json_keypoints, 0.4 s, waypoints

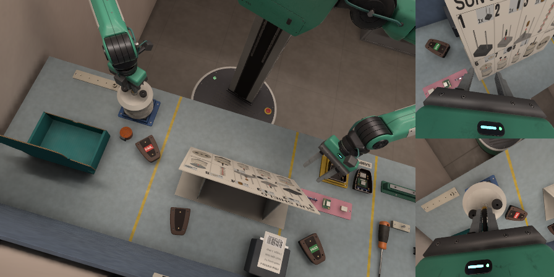R 551 -254 178, 0 1 -100, -2 100 1, 12. L 465 398 202, 54 -19 -82, -32 -95 1, 50. Base. Camera 849 134 1030, -32 -9 -94, -54 84 11
{"right": {"points": [551.2, -255.3, 297.9, 551.1, -270.2, 177.7, 550.6, -237.9, 178.1]}, "left": {"points": [400.9, 420.2, 301.0, 454.1, 364.2, 202.6, 476.5, 431.0, 201.9]}, "base": [0.0, 0.0, 0.000]}

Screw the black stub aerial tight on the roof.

{"right": {"points": [551.5, -255.0, 298.1, 542.9, -260.1, 178.1, 558.9, -247.5, 178.2]}, "left": {"points": [400.5, 420.4, 301.1, 453.7, 364.4, 202.8, 476.1, 431.2, 202.0]}, "base": [-0.1, -0.1, 0.000]}
